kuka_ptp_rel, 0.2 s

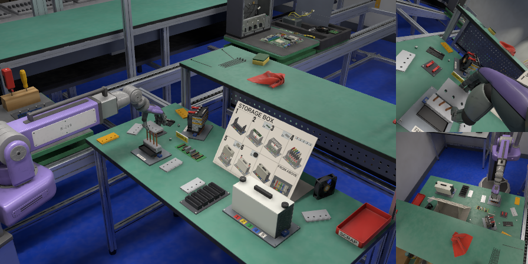R joints 11 89 59 0 -51 1, 694 -108 151, 1 1 -100, 98 -20 1, 47, tips 15 17 121, 21 79 124, 4 78 122, -13 93 120, -28 93 103. Torso joints 662. Base. Camera -650 -1228 1165, 72 47 -52, 55 -84 0

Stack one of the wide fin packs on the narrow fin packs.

PTP_REL {A1 0.18, A2 -0.65, A3 0.2, A4 0.80, A5 0.81, A6 -0.25}
GRIP(31.9)
